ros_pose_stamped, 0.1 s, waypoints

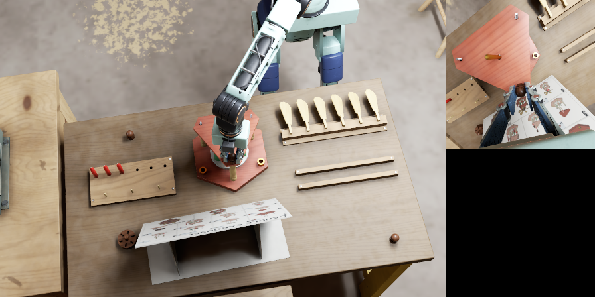R 574 -339 184, 2 -1 -100, 31 95 0, 23. Base. Camera 1282 -407 1747, -43 3 -90, 15 99 -4
pose: {position: {x: 0.5738, y: -0.3388, z: 0.1843}, orientation: {x: 0.158, y: 0.987, z: -0.001, w: 0.009}}
gripper: {position: 0.0230}
base: {forward: 0.0000, left: 0.0000, turn_left: 0.000}

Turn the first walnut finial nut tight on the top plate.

pose: {position: {x: 0.5731, y: -0.3400, z: 0.1823}, orientation: {x: 0.155, y: 0.988, z: -0.002, w: 0.008}}
gripper: {position: 0.0342}
base: {forward: -0.0003, left: -0.0004, turn_left: 0.000}
